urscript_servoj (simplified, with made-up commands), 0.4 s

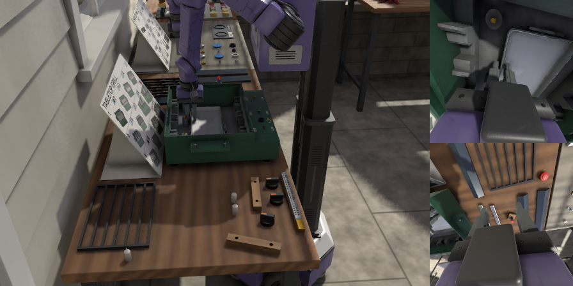R joints 147 43 21 125 -48 -63 66, 415 -246 195, 0 0 -100, 0 -100 0, 60. L joints 129 -18 21 116 -23 -14 -31, 366 75 44, 0 0 -100, -100 -4 0, 14. Torso joints 808. Base. Camera 276 1476 814, 0 -84 -53, -100 1 -2
right: servoj([2.5682, 0.7525, 0.3732, 2.1740, -0.8440, -1.0969, 1.1495])
right: rq_move(92)
left: servoj([2.2588, -0.3198, 0.3712, 2.0299, -0.4018, -0.2452, -0.5386])
left: rq_move(216)
set_torso([0.808])
set_base([0.000, 0.000, 0.0000])

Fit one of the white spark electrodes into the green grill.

right: servoj([2.5701, 0.7519, 0.3730, 2.1764, -0.8445, -1.0965, 1.1516])
left: servoj([2.3952, -0.2242, 0.4140, 2.1153, -0.3669, -0.3334, -0.5255])
